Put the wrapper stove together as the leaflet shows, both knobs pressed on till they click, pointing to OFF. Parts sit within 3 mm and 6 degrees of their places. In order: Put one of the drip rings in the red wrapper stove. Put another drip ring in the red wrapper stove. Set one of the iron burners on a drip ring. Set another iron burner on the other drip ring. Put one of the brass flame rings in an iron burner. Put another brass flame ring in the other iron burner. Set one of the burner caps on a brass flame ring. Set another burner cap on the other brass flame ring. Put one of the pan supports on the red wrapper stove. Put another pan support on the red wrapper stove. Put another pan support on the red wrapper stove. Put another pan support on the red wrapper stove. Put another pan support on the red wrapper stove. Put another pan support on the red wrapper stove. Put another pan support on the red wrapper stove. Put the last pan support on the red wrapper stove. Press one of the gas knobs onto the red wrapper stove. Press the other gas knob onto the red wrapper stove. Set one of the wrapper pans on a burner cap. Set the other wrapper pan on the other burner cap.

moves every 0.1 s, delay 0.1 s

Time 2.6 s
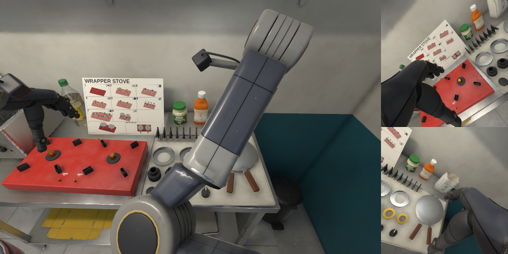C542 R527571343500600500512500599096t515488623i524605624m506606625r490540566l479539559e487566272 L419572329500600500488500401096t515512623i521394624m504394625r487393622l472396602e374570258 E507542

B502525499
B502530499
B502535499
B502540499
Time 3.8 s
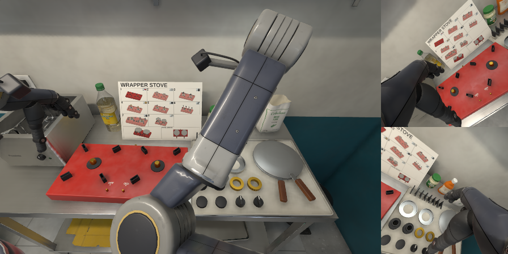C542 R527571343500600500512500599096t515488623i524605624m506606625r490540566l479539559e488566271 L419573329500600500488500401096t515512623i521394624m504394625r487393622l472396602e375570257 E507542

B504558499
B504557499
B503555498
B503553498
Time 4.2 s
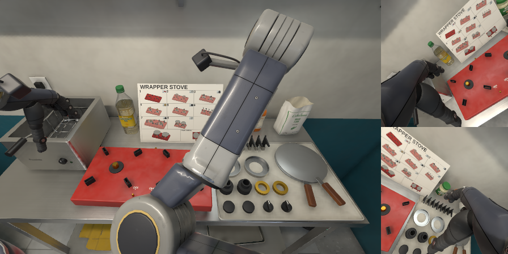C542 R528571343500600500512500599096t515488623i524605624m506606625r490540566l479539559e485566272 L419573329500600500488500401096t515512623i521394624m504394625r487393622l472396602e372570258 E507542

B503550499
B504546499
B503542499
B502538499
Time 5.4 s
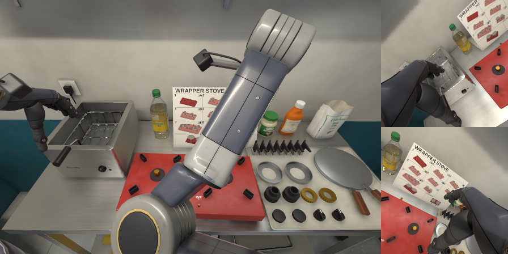C542 R528571343500600500512500599096t515488623i524605624m506606625r490540566l479539559e489566272 L420573329500600500488500401096t515512623i521394624m504394625r487393622l472396602e376570258 E507542

hold
hold
hold
hold
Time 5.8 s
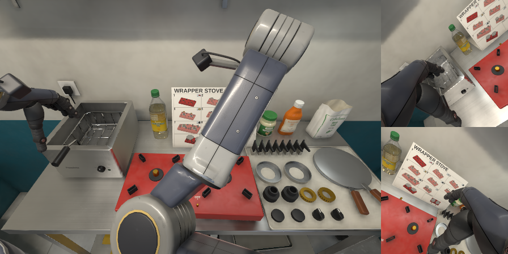C542 R528571343500600500512500599096t515488623i524605624m506606625r490540566l479539559e487566272 L419572329500600500488500401096t515512623i521394624m504394625r487393622l472396602e375570258 E507542

hold
hold
E499501
E487515
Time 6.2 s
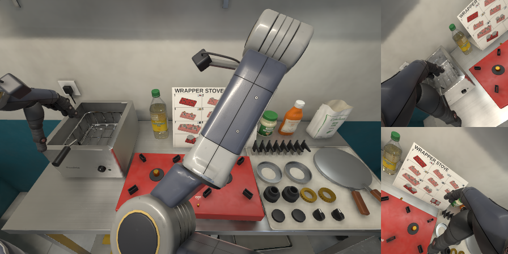C542 R528571343500600500512500599096t515488623i524605624m506606625r490540566l479539559e488566272 L419573329500600500488500401096t515512623i521394624m504394625r487393622l472396602e375570257 E507542

E466538
E448556
E447557
E464539
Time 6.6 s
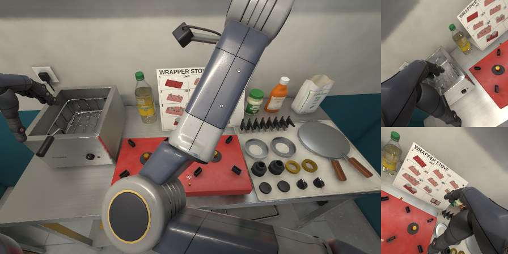C550 R514568347500600500500500600096t515488623i524605624m506606625r490540566l479539559e483564272 L408570320500600500500500400096t515512623i521394624m504394625r487393622l472396602e373567245 E500549

hold
hold
hold
hold
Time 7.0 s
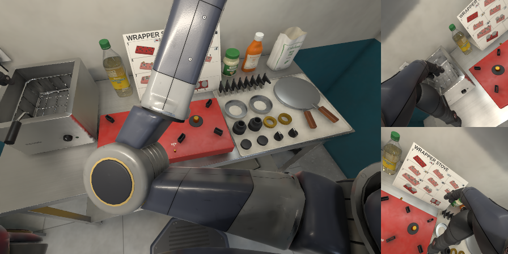C557 R500566350500600500488500599096t515488623i524605624m506606625r490540566l479539559e478561271 L398568310500600500512500401096t515512623i521394624m504394625r487393622l472396602e372565231 E493557

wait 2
R501499499
R501498500501500500500
R502494504503501501500
R502488509505502502500e503502509
R502482514507502502500e506504517
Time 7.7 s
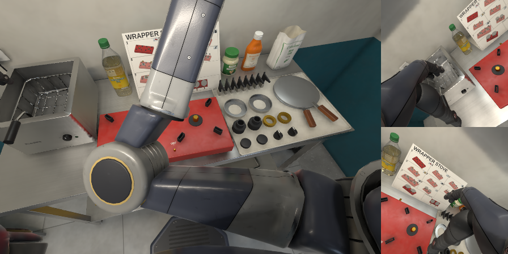C557 R500565350500600501488499599096t515488623i524605624m506606625r490540566l479539559e478561272 L398568310500600500512500401096t515512623i521394624m504394625r487393622l472396602e372565231 E493557

R503478518509503503500e508507521
R503473521511503503500e510508524
R503469523513503503500e513508528
R502466524514503503500e515508529
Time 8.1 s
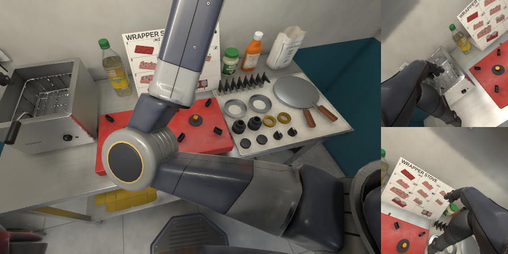C557 R500555359497599515493485599096t515488623i524605624m506606625r490540566l479539559e482564280 L398568310500600500512500401096t515512623i521394624m504394625r487393622l472396602e372565230 E493557

R500466524514503503500e520509533
R499467525513502503500e524509535
R498472525512501501500e528510535
R496478525511500500500e533513535
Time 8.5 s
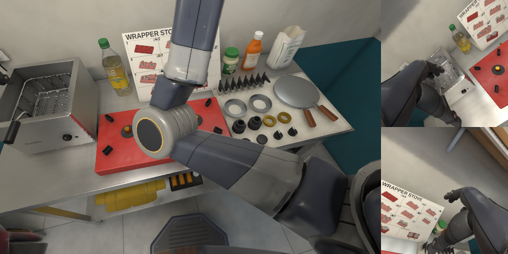C557 R499541370494594533497467594096t515488623i524605624m506606625r490540566l479539559e490567295 L398568310500600500512500401096t515512623i521394624m504394625r487393622l472396602e372565230 E493557

R495487525509499500500e537513534
R496497527506499499500e541512532
R498510528502499499500e546513530
R503523529498500499500e550510528
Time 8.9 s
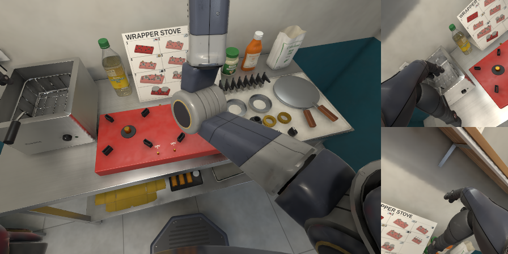C557 R497533383495588546497453588096t515488623i524605624m506606625r490540566l479539559e506572310 L398568310500600500512500401096t515512623i521394624m504394625r487393622l472396602e372565230 E493557

R510535530494502499500e552510523
R520542530492504500500e555508519 L501499499
R531545529491507501500e557505515
R542546528491509501500e557503510
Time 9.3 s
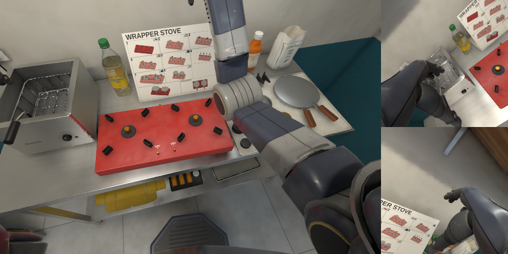C557 R500548398499592540499460592096t515488623i524605624m506606625r490540566l479539559e529576320 L398568310500600500512500401096t515512623i521394624m504394625r487393622l472396602e372565230 E493557

R552547525491511501500e557500506
R560549520491514502500e556500501
R565551515490515503500e553500496
R568552509489516504500e549499493
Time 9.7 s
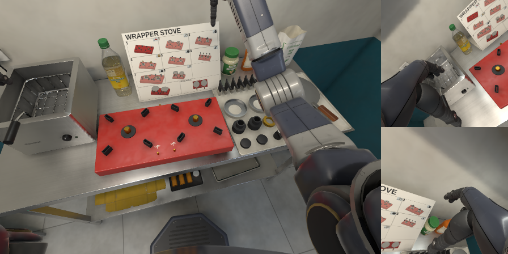C557 R522570409504597526516474595096t515488623i524605624m506606625r490540566l479539559e555577323 L397568310500600500512500401096t515512623i521394624m504394625r487393622l472396602e372565230 E493557

R571551503490517504500e546499490
R571549498490518504500e542498487
R569546493491518504500e537498486
R565541488492517504500e533497486
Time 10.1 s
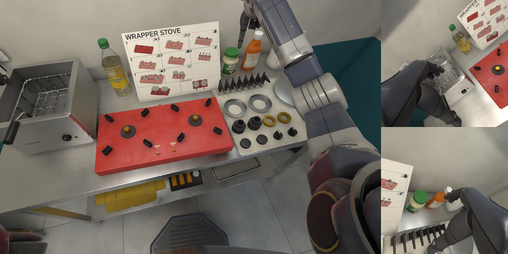C557 R552594411502600509542491590096t515488623i524605624m506606625r490540566l479539559e576577319 L397568310500600500512500401096t515512623i521394624m504394625r487393622l472396602e372565230 E493557

R559537485493516504500e529497486
R553531484494515504500e524498486
R545526483495513503500e519499488
R537521485496511502500e515498490
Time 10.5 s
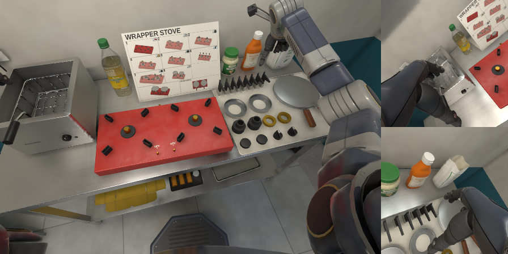C557 R579611405496600497563504577096t515488623i524605624m506606625r490540566l479539559e589576312 L397568310500600500512500401096t515512623i521394624m504394625r487393622l472396602e372565230 E493557

R528516488497509502500e510498493
R518509491498506501500e505499496
R509504494499503500500e503499497
hold
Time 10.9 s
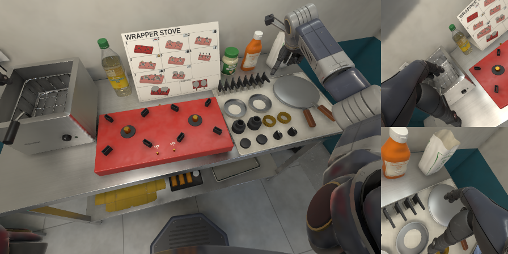C557 R592619400493600494573510567096t515488623i524605624m506606625r490540566l479539559e595576308 L397568310500600500512500401096t515512623i521394624m504394625r487393622l472396602e371565230 E493557

R500499499500500500500
hold
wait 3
R500499498
R500498497
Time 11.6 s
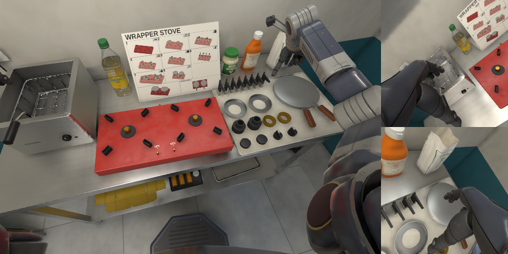C557 R592619399493599493574510567096t515488623i524605624m506606625r490540566l479539559e595576308 L397568310500600500512500401096t515512623i521394624m504394625r487393622l472396602e372565230 E493557

hold
hold
R501511499t500502501i500497501m500498500 L499510503500503500500
R501525499t500510501i500487501m500490500 L496523507500506500500
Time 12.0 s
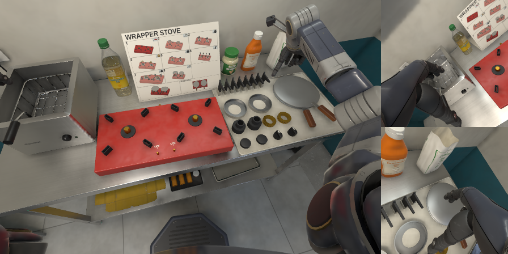C557 R592619399493600493574510567096t515488623i524605624m506606625r490540566l479539559e596576308 L397568310500600500512500401096t515512623i521394624m504394625r487393622l472396602e372565230 E493557

R500541499t500511501i500485501m500488500 L493534512500509500500
R500552500t500513501i500489500m500488500 L491540515500511500500e507531500
R500557499t500512500i500490500m500488500 L493535513501510500500e507525499
R500553499t500512500i500489500m500488500 L495524508501507501500
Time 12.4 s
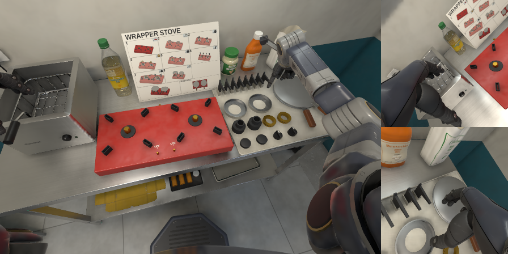C557 R593639399493599493574510567075t515501625i524590626m506593625r490540566l479539559e593584307 L394584316501600499497499400096t515512623i521394624m504394625r487393622l472396602e374577230 E493557

R500541498t500512500i500489500m500488500 L498512502
R500526498t500512500i500489500m500488500 L500503499500501500500
R501512498t500510500i500488500m500488500
Rt500509500i500488500m500488500
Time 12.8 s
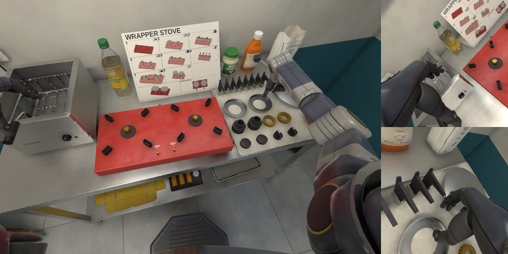C557 R593654399493599493574510567050t515514625i524578626m506580625r490540566l479539559e588590306 L393589318500600500493500400096t515512623i521394624m504394625r487393622l472396602e375581230 E493557

Rt500509500i500494500m500493500
Rt500509500i500496500m500495500
Rt500504500m500496500
Ri500498500m500499500
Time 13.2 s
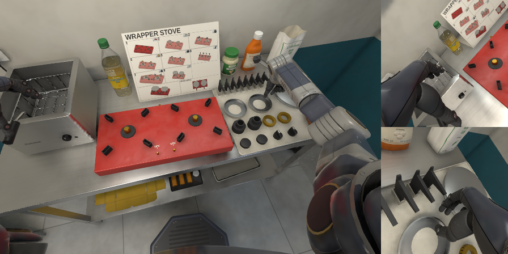C557 R593655399493599493574510567026t515526625i524567626m506568625r490540566l479539559e588591306 L393588318500600500492500400096t515512623i521394624m504394625r487393622l472396602e375581230 E493557

Rt501509497i499494498m500495498r500500499l500501499 L501499498
Rt500502500i500499500m500499500r500499500l500501500 L501498497
Ri500501500r500499500
Rr500500501l500500501
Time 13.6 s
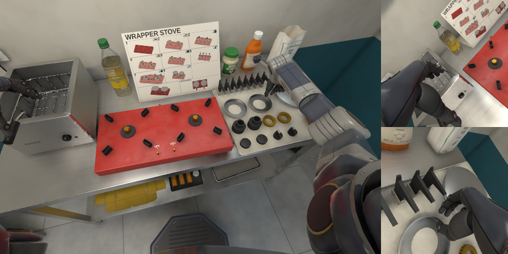C557 R593655399493600493574510567018t516531624i523563625m506564625r490540566l479539559e588591306 L393588317500600500493500400096t515512623i521394624m504394625r487393622l472396602e375581230 E493557

Rr500501500
hold
R500503499
R500509498501500501500e499500501
R500512497t500504499i500499499m500498499
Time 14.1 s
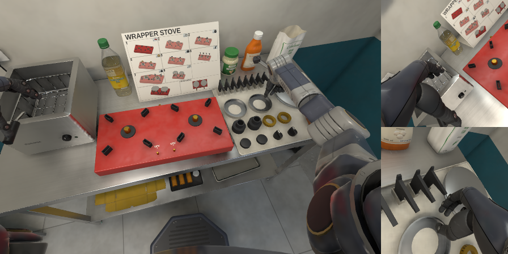C557 R592656399493599493574510567021t515529625i523565625m506565625r490540566l479539560e588591306 L393588317500600500493500400096t515512623i521394624m504394625r487393622l472396602e375581230 E493557

R501511498t501511497i500495499m500495498r500500498l500500498
R500508498t500505499i500498500m500498499r500500499l501500500
R500504498t501510497i499495499m500496499r500500498l500500498
Rt499494502i500501501m500502502r500500501l500500501
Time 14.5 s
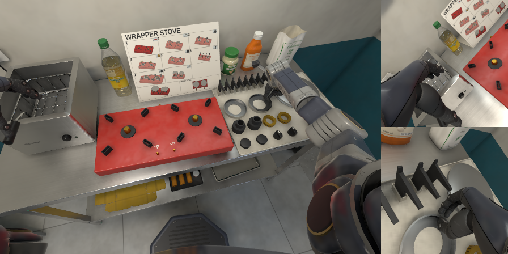C557 R592661398492599494574510567011t516536623i523562625m506562624r490540565l479539559e587592306 L393588317500600500493500400096t515512623i521394624m504394625r487393622l472396602e375581230 E493557

R500499499
Rt499498502i501498501m500497501
Rt500504500i500495500m500495500
Rt500506500i500494500m500494500
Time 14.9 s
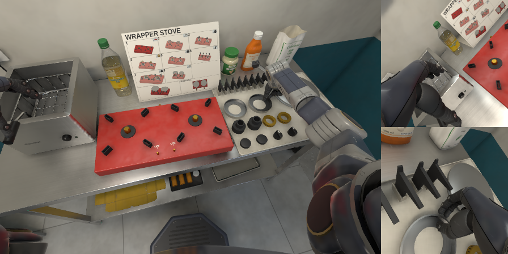C557 R592661398492599494574510567013t515533625i524561626m506561626r490540566l478539559e587592306 L393588317500600500493500400096t515512623i521394624m504394625r487393622l472396602e375581230 E493557

Rt500505500i500494500m500495500
Rt500504500i500494500m500494500
Rt500504500i500494500m500494500
Rt500503500i500497500m500497500
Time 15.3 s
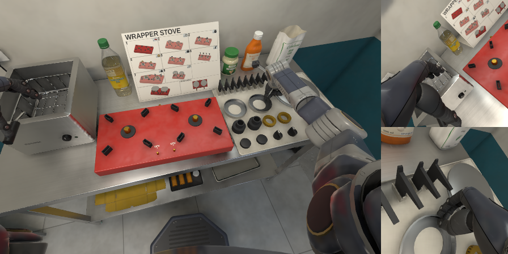C557 R593661398492599494574510567000t515539625i524554626m506554626r490540566l478539560e587592306 L393588317500600500493500400096t515512623i521394624m504394625r487393622l472396602e375581230 E493557

Rt501510496i499496497m500496497r500500499l501500499
R500495499t502519492i498492496m499493495r500500497l501500497
R500486499t503525488i497489495m499489493
R501479499i497489495r500500497
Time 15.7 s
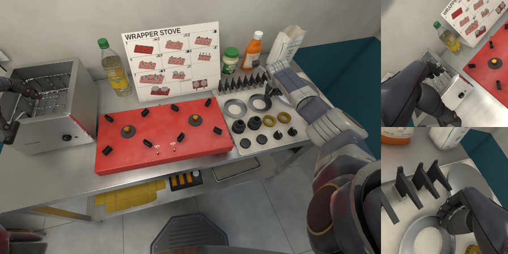C557 R592660398492599494574510567000t515541624i524553625m506553625r490540564l479540558e587592306 L393588317500600500493500400096t515512623i521394624m504394625r487393622l472396602e375581230 E493557

R501479498i497488494r500500497l500500498
R500485498l501500498
R500493499i497488495r500500497l501501498
Rr500500497l500501498
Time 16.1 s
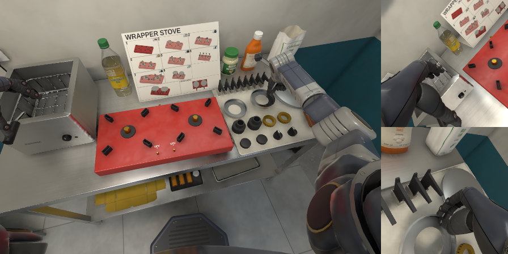C557 R593653398492600494574510567000t515542624i525552625m506553625r490540561l479540555e590590305 L393588317500600500493500400096t515512623i521394624m504394625r487393622l472396602e375581230 E493557

hold
Rr500501497l500500498
R500493499
R500483498l500501498
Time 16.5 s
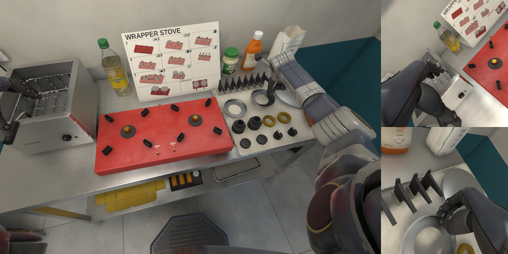C557 R592652398492599494574510567000t515541624i525552625m506553625r490541558l479540553e590590305 L393588317500600500493500400096t515512623i521394624m504394625r487393622l472396602e375581230 E493557

R496474497500499500500
R488468495499497500500r499501499e507489501
R474472492499495500500e505492500 L500500499
R458484488500492500500e501500499
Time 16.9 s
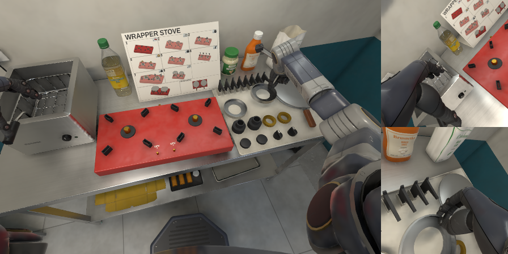C557 R589641397493599493572510569000t515541624i525552625m506553625r490542556l478541551e593587305 L393588317500600500493500400096t515512623i521394624m504394625r487393622l472396602e375581230 E493557

R446493485500489500500e496506500
R441497483499488500500e492507502
R439498482499488500500e489506505
R439497482499487500500e487504508
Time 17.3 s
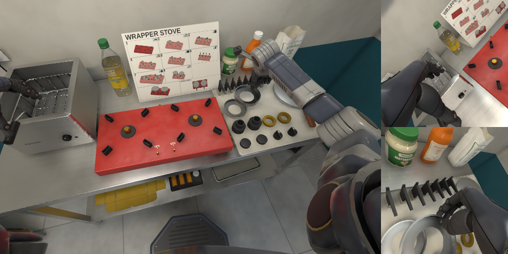C557 R564638391494600492559510580000t515541624i525552625m506553625r490542556l478542551e592589304 L393588318500600500493500400096t515512623i521394624m504394625r487393622l472396602e375581230 E493557

R439498482499487500500e484503510
R439498483499487500500e480502512
R440498483499488500500e478501513
R440498483500488500500e475499514
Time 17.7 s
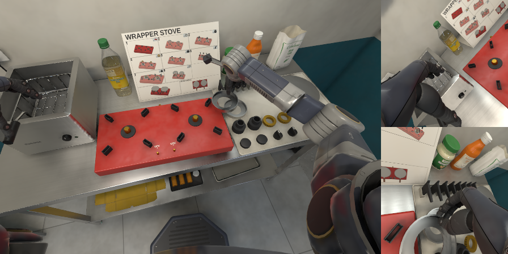C557 R537637383497599490543510590000t515541624i525552625m506553625r490542556l478542551e585590308 L393588318500600500493500400096t515512623i521394624m504394625r487393622l472396602e375581230 E493557

R440497483500487500500e472498515
R440497482500488500500e469498515
R440498482500488500500i496487494r500501499e466497514
R440498482499487500500e463495513
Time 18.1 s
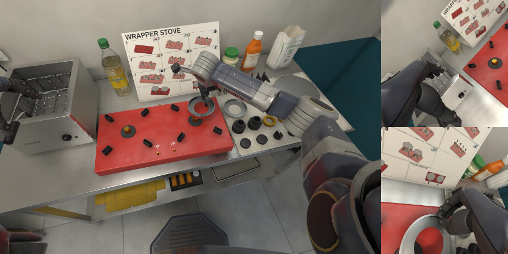C557 R510636376500599490525510596000t515541624i525552625m506553625r490542556l478542551e574590314 L393588318500600500493500400096t515512623i521394624m504394625r487393622l472396602e376581230 E493557

R440498483499487500500e461494512
R440497483500488500500e459494510
R440497483501488500500e457493507
R440497482500488500500e455492504
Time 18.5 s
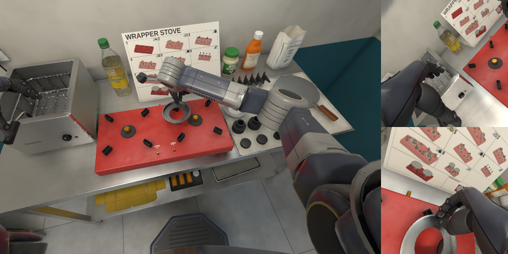C557 R483635368503599489506510599000t515541624i525552625m506553625r490543556l478542551e557587319 L393588318500600500493500400096t515512623i521394624m504394625r487393622l472396602e376581230 E493557

R441497482500487500500e453491501
R441497483500487500500e453491497
R441498483500488500500e450490493
R441498482500488500500e449488489
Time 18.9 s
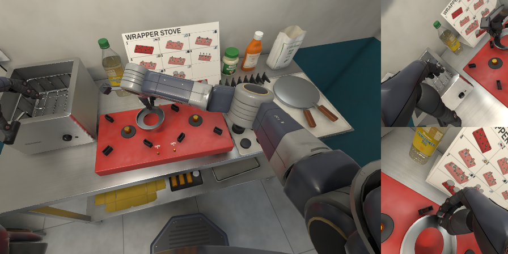C557 R455635361506599490487511598000t515541624i525552625m506553625r490543556l478542551e536584320 L393588318500600500493500400096t515512623i521394624m504394625r487393622l472396602e376581230 E493557

R448502484501489500500
R460511487501492501500
R475518492500495501500
R490520496500497500500
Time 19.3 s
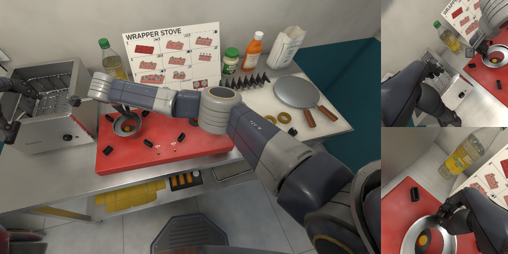C557 R434639355507599491472511596000t515541624i525552625m506553625r490543556l478542551e517580314 L393589318500600500493500400096t515512623i521394624m504394625r487393622l472396602e376581230 E493557

R499515499
R502507500
hold
hold
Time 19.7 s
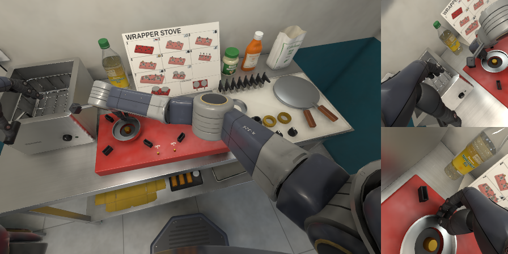C557 R432644354508599491471511595000t515541624i525552625m506553625r490543556l478542551e512582310 L394589318500600500492500400096t515512623i521394624m504394625r487393622l472396602e376581230 E493557

hold
hold
hold
R503499499
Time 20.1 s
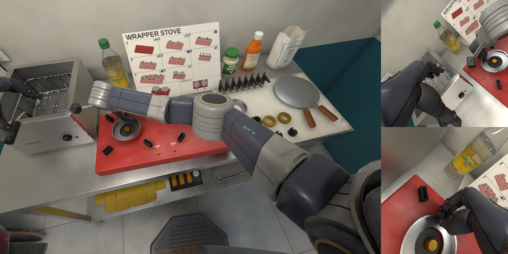C557 R432644354508599491471511595000t515541624i525552625m506553625r490543556l478542551e513582311 L393589318500600500493500400096t515512623i521394624m504394625r487393622l472396602e376581230 E493557

hold
hold
hold
R502500498500500502500t504524489i495486494
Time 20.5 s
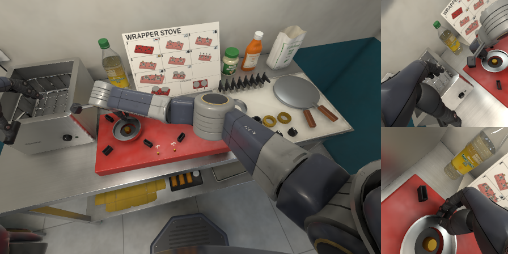C557 R433644354508599491471511595000t515541624i525552625m506553625r490543556l478542551e513583311 L393589318500600500493500400096t515512623i521394624m504394625r487393622l472396602e376581230 E493557

R502503498500500504500
R502507499499500504500
R502508499t503518492i496490495m500492496
R501505499t501506498i499497499m500497499
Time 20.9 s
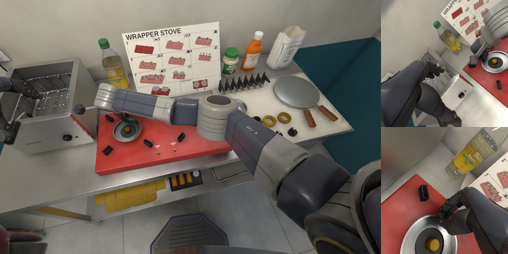C557 R433647354503599490470510595000t515541624i524551625m506553625r490543556l478542551e515584311 L393589318500600500493500400096t515512623i521394624m504394625r487393622l472396602e376581230 E493557

Rt500499500i501501500m500501500
Rt500498500i501502500m499502500
Rt500497500i501503500m500503500
R502499499t500496500i500504500m500504500
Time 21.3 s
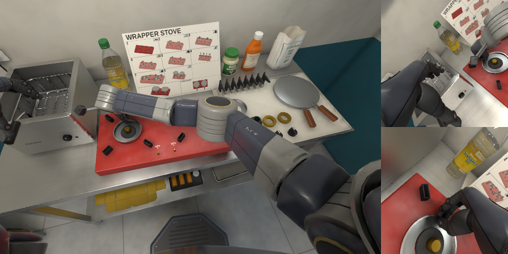C557 R433648354503599490470510595001t515539624i525554625m506555625r490543556l478542551e515585311 L393589318500600500493500400096t515512623i521394624m504394625r487393622l472396602e376581230 E493557

Rt500491500i500510500m500509500r500500503l500499502
Ri499509500m500508500r500499503l501498505
Ri500507500r500498507l500499504
Ri499504500r500499504
